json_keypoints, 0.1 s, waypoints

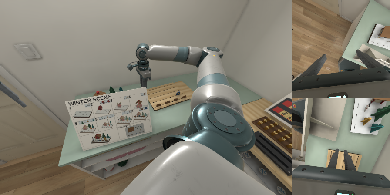R 493 -445 174, 0 0 -100, 92 -39 0, 22. L 684 159 309, -1 0 -100, 9 -100 -1, 128. Base. Head -47 44. Camera 112 -62 623, 49 -53 -70, -73 -68 0
{"right": {"points": [491.9, -445.3, 293.8, 473.0, -436.9, 173.7, 512.0, -453.3, 173.9]}, "left": {"points": [684.2, 158.9, 428.5, 690.1, 85.8, 308.1, 677.1, 233.2, 308.9]}, "base": [0.0, 0.0, 0.000], "head": [-0.822, 0.769]}

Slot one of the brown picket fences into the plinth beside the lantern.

{"right": {"points": [421.9, -497.9, 280.6, 402.0, -490.2, 160.6, 441.7, -504.8, 160.5]}, "left": {"points": [684.1, 160.1, 428.5, 689.2, 86.1, 308.6, 677.9, 233.7, 308.4]}, "base": [0.1, -0.4, 0.000], "head": [-0.819, 0.769]}
